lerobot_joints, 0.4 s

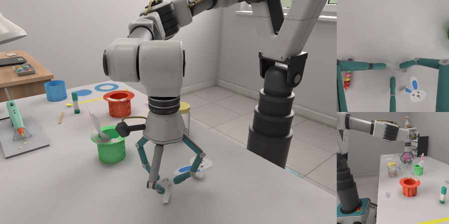R joints 80 -6 -83 50 -108 86 11, 590 185 8, 0 0 -100, -71 -70 0, 38, tips 0 -26 167, 23 13 168, -21 12 168. Torso joints 263. Base. Camera 816 581 413, -46 -78 -42, -86 51 0
{"j1.pos": 80.1, "j2.pos": -6.2, "j3.pos": -83.2, "j4.pos": 50.2, "j5.pos": -108.1, "j6.pos": 86.0, "j7.pos": 11.4, "grip.pos": 22, "thumb_x.pos": 0.0, "thumb_y.pos": -25.5, "thumb_z.pos": 167.4, "index_x.pos": 22.5, "index_y.pos": 12.7, "index_z.pos": 167.8, "middle_x.pos": -21.5, "middle_y.pos": 12.2, "middle_z.pos": 167.7, "t1.pos": 263.4, "forward.pos": 0.0, "left.pos": 0.0, "turn_left.pos": 0.0}

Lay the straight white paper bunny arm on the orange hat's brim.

{"j1.pos": 79.1, "j2.pos": -7.4, "j3.pos": -83.1, "j4.pos": 47.9, "j5.pos": -109.4, "j6.pos": 85.1, "j7.pos": 25.4, "grip.pos": 22, "thumb_x.pos": 0.0, "thumb_y.pos": -25.5, "thumb_z.pos": 167.4, "index_x.pos": 22.4, "index_y.pos": 12.5, "index_z.pos": 167.9, "middle_x.pos": -21.6, "middle_y.pos": 12.2, "middle_z.pos": 167.6, "t1.pos": 263.4, "forward.pos": 0.0, "left.pos": -0.1, "turn_left.pos": 0.0}
